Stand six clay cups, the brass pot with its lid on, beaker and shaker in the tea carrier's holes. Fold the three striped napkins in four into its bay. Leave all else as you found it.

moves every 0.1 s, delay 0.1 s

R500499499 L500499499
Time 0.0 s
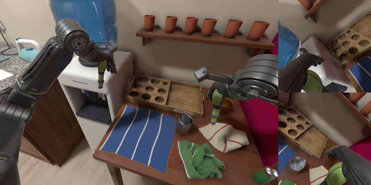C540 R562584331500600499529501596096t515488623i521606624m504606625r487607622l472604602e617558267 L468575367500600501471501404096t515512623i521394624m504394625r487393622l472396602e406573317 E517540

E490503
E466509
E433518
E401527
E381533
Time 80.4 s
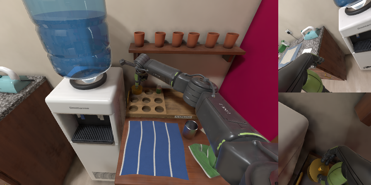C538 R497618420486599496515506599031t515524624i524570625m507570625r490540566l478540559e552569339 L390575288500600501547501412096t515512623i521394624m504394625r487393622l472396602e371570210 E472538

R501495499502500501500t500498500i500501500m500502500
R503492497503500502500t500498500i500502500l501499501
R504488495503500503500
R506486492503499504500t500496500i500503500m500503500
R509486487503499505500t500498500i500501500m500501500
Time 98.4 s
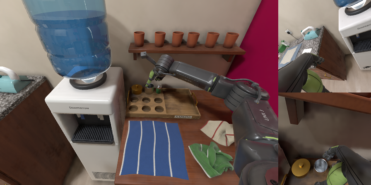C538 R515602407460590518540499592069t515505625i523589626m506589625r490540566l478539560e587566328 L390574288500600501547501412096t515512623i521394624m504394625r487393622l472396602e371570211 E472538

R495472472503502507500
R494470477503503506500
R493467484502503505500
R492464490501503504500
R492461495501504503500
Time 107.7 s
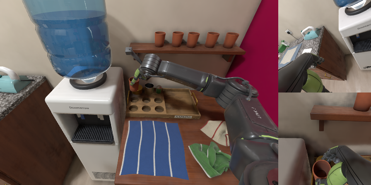C538 R494599399451585520539500592047t515513624i524576625m506574625r490543556l478542551e577569333 L390574288500600501547501412096t515512623i521394624m504394625r487393622l472396602e371570211 E472538

R500525502
R500521501
R500518500
R500514499
R500508499
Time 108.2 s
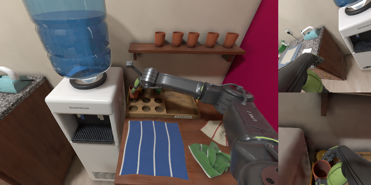C538 R494612400451585520537500593047t515513624i524576625m506574625r490543556l478542551e577573332 L390574288500600501547501412096t515512623i521394624m504394625r487393622l472396602e371570211 E472538

R500504499
R501501499
hold
hold
hold
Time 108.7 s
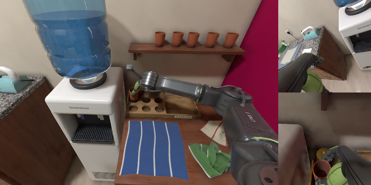C538 R494614400451585520538500593047t515513624i524576625m506574625r490543556l478542551e577574332 L390574288500600501547501412096t515512623i521394624m504394625r487393622l472396602e371570211 E472538

hold
hold
R500498499
hold
R500498499
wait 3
R501499499
R502500499
R503501499
R503503499
R502504499
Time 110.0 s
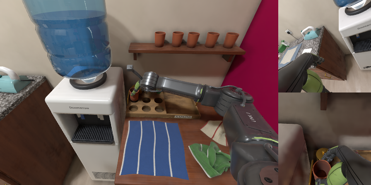C538 R494614400451585520538500593047t515513624i524576625m506574625r490543556l478542551e578574332 L390574288500600501547501412096t515512623i521394624m504394625r487393622l472396602e371570211 E472538

R501504499
R500503499
R500504499
R501504499
R501504499
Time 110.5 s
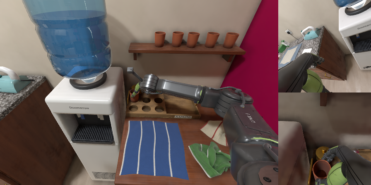C538 R495617400451585520538500593047t515513624i524576625m506574625r490543556l478542551e578575331 L390574288500600501547501412096t515512623i521394624m504394625r487393622l472396602e371570211 E472538

R500504499
R500504499
R500504499
R500504499
R500504499
